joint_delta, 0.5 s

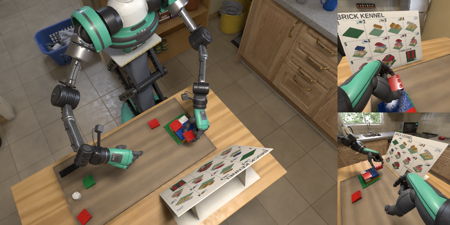R joints 33 54 -9 73 98 -88 -21, 481 -373 1060, -27 50 -82, 88 48 0, 39, tips 15 10 124, 15 84 125, 6 44 74, -10 40 66, -21 39 60. L joints 53 9 -57 73 44 -48 51, 571 -129 989, -9 -56 -82, -98 18 -1, 27, tips 15 -17 124, 15 -74 125, 6 -44 67, -10 -40 60, -21 -39 54. Torso joints 362. Base. Camera 892 -485 2014, -40 31 -86, 66 75 -4

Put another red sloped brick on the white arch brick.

R501500500499500499500501t500500500i500500500m500500500l500500500 L381656505808369413694485t501479496i502520495m500499496r500499498l500498496 B500500500
